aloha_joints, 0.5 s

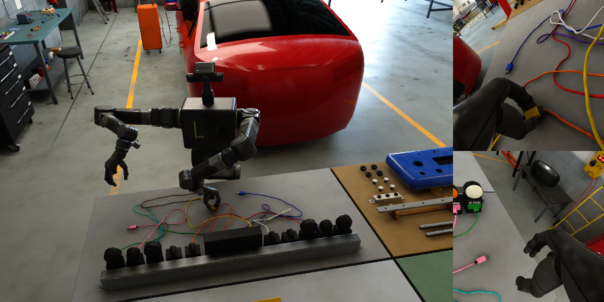R joints 130 74 -115 122 -113 85 -91, 443 -368 219, 10 9 -99, 76 -65 1, 44, tips 15 17 124, 23 76 125, 7 76 126, -10 41 66, -21 39 60. L joints 99 -1 -119 84 -69 98 27, 382 47 19, 11 8 -99, 58 -81 -1, 12, tips 15 -33 124, 24 -60 125, 6 -61 125, -10 -41 57, -21 -41 52. Torso joints 302. Base. Camera 1654 264 1191, -83 -9 -55, -9 100 -3
[1.723, -0.015, -2.082, 1.472, -1.208, 1.716, 0.472, 0.13, 0.015, -0.033, 0.124, 0.024, -0.060, 0.125, 0.006, -0.061, 0.125, -0.010, -0.041, 0.057, -0.021, -0.041, 0.052, 2.265, 1.286, -2.011, 2.127, -1.973, 1.489, -1.581, 0.46, 0.015, 0.017, 0.124, 0.023, 0.076, 0.125, 0.007, 0.076, 0.126, -0.010, 0.041, 0.066, -0.021, 0.039, 0.060, 0.302, 0.000, 0.000, 0.000]

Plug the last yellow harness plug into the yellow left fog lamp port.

[1.947, 0.040, -1.985, 1.631, -1.154, 1.850, 0.501, 0.00, 0.018, -0.058, 0.114, 0.022, -0.047, 0.120, 0.005, -0.049, 0.120, -0.010, -0.043, 0.056, -0.021, -0.041, 0.052, 2.265, 1.286, -2.011, 2.128, -1.973, 1.489, -1.581, 0.46, 0.015, 0.017, 0.124, 0.024, 0.077, 0.126, 0.007, 0.076, 0.125, -0.010, 0.041, 0.066, -0.021, 0.040, 0.060, 0.302, 0.000, 0.000, 0.000]
